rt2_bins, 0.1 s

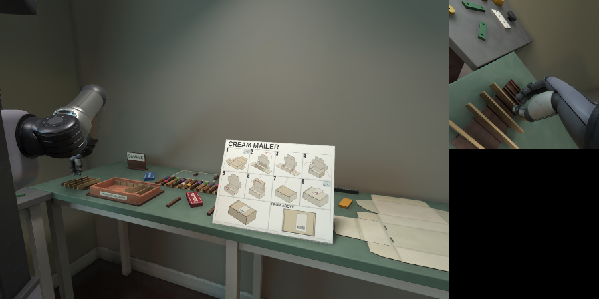R 564 45 64, 0 0 -100, 49 87 -1, 11, tips 12 28 104, 20 51 105, 5 51 105, -8 33 55. Base. Camera -627 -513 411, 97 -14 -20, -14 -99 1

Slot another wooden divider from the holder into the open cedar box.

0 128 128 127 128 128 128 221 128 128 128 128 128 128 128 128 128 128 128 128 128 128 128
